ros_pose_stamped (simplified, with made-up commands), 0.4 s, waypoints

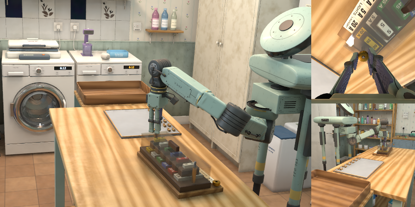R 662 -62 126, 0 1 -100, 70 71 1, 24. Base. Camera 1184 1472 708, -30 -91 -28, -95 30 6
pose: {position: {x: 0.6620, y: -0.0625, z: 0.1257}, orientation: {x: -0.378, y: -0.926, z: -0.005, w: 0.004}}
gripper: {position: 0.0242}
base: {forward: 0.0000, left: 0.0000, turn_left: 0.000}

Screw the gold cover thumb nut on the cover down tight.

pose: {position: {x: 0.6620, y: -0.0625, z: 0.1267}, orientation: {x: -0.236, y: -0.972, z: -0.004, w: 0.004}}
gripper: {position: 0.0354}
base: {forward: 0.0001, left: 0.0000, turn_left: 0.000}
